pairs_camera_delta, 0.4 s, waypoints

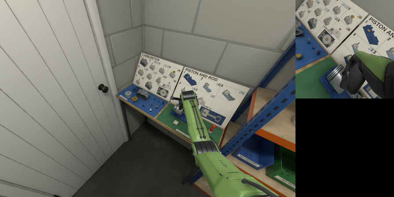R 234 61 845, -2 72 69, 33 -65 68, 3, tips 17 33 107, 18 59 108, 6 44 68, -10 42 60. Base. Camera 703, 0 -72 -69

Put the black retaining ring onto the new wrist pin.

position x=+0 y=+0 z=+0 rotation rx=+0.0 ry=+0.2 rz=-0.1 grip=+5 thumb thumb_x=+0 thumb_y=-4 thumb_z=+0 index index_x=-1 index_y=+4 index_z=+0 middle middle_x=+0 middle_y=+0 middle_z=+0 ring ring_x=+0 ring_y=+0 ring_z=+0 | base forward=+0 left=+0 turn_left=+0.0
